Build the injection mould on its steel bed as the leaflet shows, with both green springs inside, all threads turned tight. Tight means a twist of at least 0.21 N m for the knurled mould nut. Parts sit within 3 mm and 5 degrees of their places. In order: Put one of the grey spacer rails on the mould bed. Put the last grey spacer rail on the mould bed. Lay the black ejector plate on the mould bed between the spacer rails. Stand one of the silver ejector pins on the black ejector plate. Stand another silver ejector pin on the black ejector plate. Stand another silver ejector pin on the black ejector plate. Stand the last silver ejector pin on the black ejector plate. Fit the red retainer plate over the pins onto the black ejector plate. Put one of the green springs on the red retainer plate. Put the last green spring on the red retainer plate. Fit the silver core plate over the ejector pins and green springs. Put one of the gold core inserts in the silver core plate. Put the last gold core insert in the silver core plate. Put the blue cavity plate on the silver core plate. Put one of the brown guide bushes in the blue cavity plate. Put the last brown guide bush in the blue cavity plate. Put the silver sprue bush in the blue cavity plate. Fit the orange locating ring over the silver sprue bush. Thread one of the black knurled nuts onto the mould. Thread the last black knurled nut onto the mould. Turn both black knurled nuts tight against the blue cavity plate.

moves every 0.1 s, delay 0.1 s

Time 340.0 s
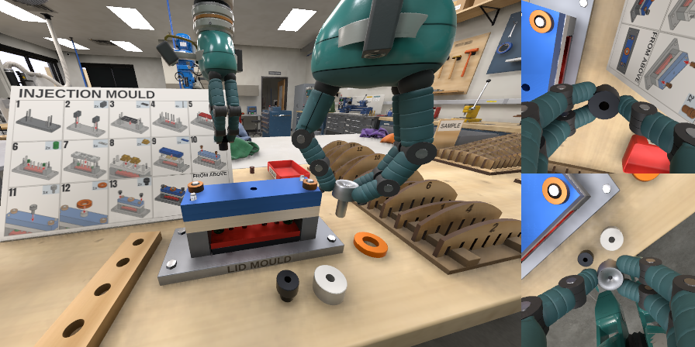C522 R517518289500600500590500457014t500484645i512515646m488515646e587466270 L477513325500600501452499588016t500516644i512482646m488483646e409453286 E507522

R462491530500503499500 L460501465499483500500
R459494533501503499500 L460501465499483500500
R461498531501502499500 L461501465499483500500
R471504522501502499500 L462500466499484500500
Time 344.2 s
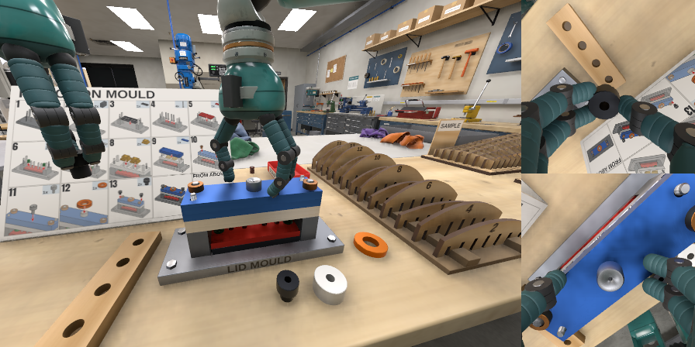C522 R495527308503600500588498452063t500458645i512538646m488538646e562470277 L444513296500600500417500556016t500516644i512482646m488483646e377449263 E507522

hold
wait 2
R500498500
R501487500
R506477500
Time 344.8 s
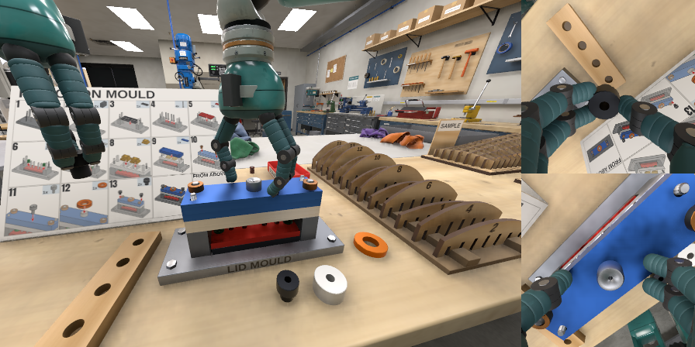C522 R495525308503600500588498452061t500460645i512538646m488538646e562469277 L444513296500600500417500556016t500516644i512482646m488483646e377449263 E507522

R524481498500499500500
R543491497
R553498497500499501500
R555499498500498501500
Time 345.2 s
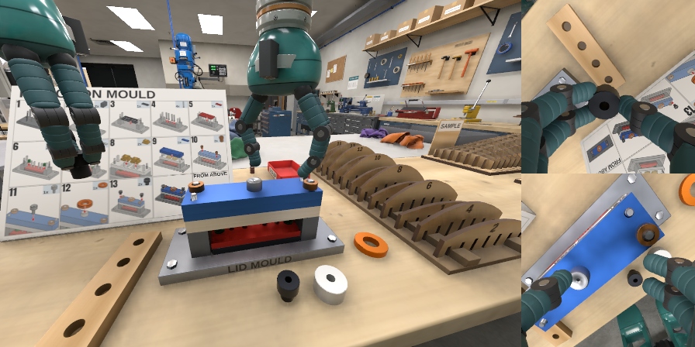C522 R511519307502600500588498453061t500460645i512538646m488538646e577467274 L444513296500600500417500556016t500516644i512482646m488483646e377450263 E507522

R554500498499498501500
R553502497499498501500
R552508497500498500500
R550516498500498500500
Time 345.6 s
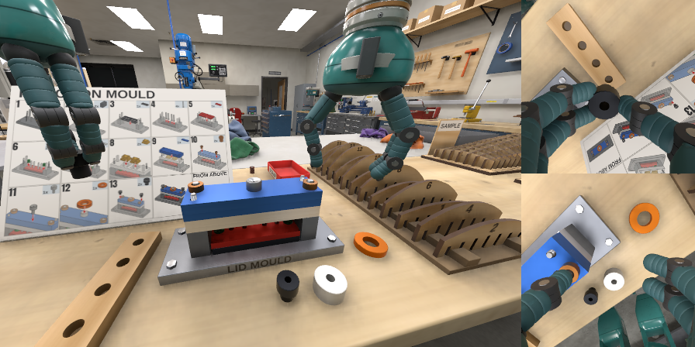C522 R534521306500600500590500456061t500460645i512538646m488538646e597468265 L444513296500600500417500556016t500516644i512482646m488483646e377450263 E507522

R539528499
R526538499
R513536500
R505527500
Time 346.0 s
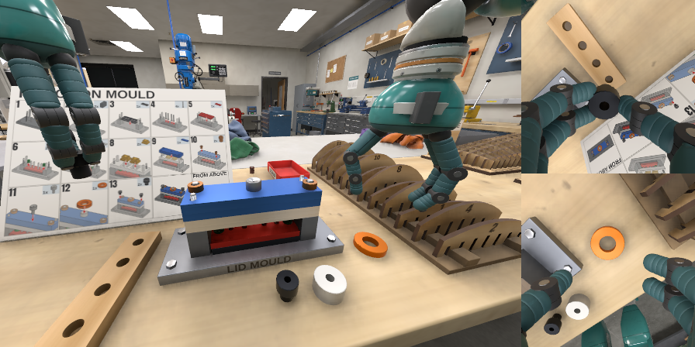C522 R546535305500600499590500457061t500460645i512538646m488538646e605475259 L444513296500600500417500556016t500516644i512482646m488483646e377449263 E507522

R501514500
hold
hold
R497512501
